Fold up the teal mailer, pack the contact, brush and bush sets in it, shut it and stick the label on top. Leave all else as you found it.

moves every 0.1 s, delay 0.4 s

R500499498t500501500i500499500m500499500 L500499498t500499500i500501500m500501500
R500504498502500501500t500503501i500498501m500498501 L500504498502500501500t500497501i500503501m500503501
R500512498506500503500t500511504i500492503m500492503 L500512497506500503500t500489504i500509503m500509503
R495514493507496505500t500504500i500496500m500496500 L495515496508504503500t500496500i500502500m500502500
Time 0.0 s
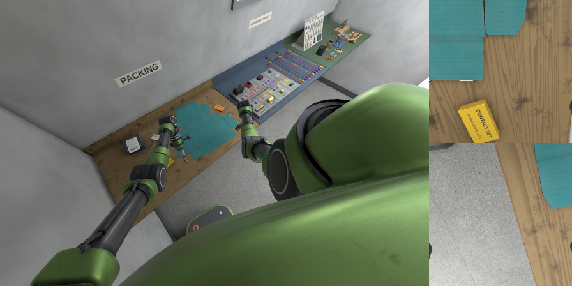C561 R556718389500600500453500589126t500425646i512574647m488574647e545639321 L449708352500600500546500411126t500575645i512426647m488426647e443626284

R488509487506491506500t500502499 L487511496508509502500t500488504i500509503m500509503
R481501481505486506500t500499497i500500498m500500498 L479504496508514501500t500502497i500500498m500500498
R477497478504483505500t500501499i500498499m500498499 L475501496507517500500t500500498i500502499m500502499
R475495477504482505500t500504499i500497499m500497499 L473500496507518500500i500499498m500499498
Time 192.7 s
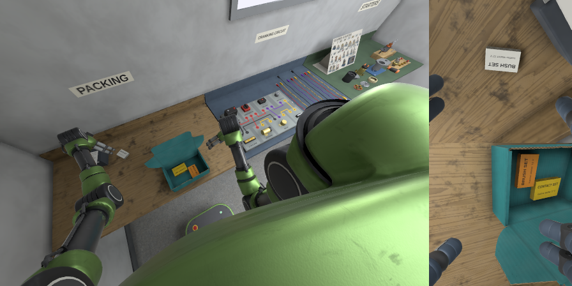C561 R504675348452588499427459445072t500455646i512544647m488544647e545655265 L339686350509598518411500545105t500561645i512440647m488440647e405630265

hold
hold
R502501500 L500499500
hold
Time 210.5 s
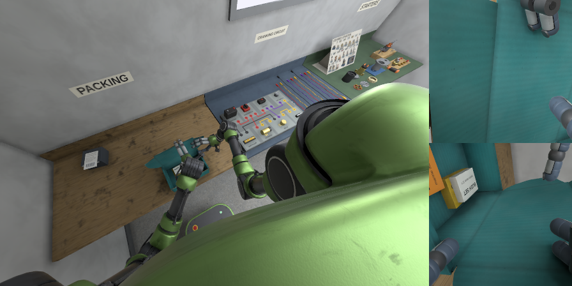C561 R475696351409526468474404495086t500452646i512554647m488556646e540654284 L458671334454541579521591465096t500555645i512442646m488443646e447655221

Rt500483497m500496500 L506519489492500495500i500508501m500508501
Rt500482497 L504519492492500496500m500509501
R499504500t500481497 L502519494492500496500i500508501
Rt500480496 L501518497493500496500i500508501
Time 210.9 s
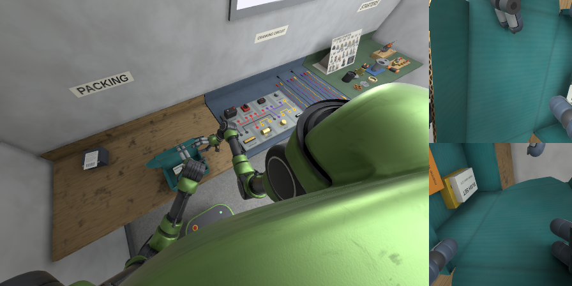C561 R475696351409526468474404495087t500451646i512554647m488555646e540654285 L461675329456549575525587458095t500555645i512443646m488443646e446656220

Rt500479496 L500517499494500496500m500508501
Rm500497501 L499515500495500497500i500508500m500508501
Rt500478495 Li500508500m500508501
Rt500477495
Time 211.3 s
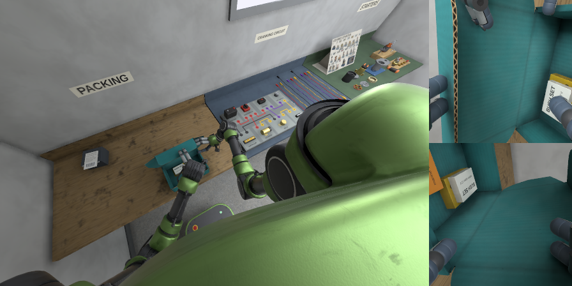C561 R475695351409526468474404495087t500450646i512554647m488554646e540654285 L463681327458556571529583452094t500555645i512444647m488445646e446656219

Rt500477495
Rt500476495
Li500504501m500505500
Rt500475494
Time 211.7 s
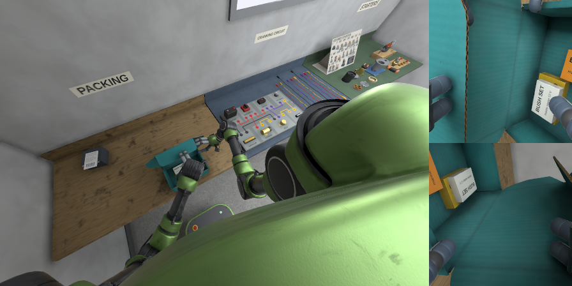C561 R475695352409526468474404495088t500449646i512554647m488553647e540654285 L463685327460560569531580448091t500555645i512447646m488447647e446656220

Rt500475494m500499501 L500502501i500503501
Rt500474494 Lm500504500
L500502501499500499500i500503500m500503500
Rt500473493m500500499 Li500503500
Li500502500m500502500
Rm500501499 Lm500502501
Rt500472493
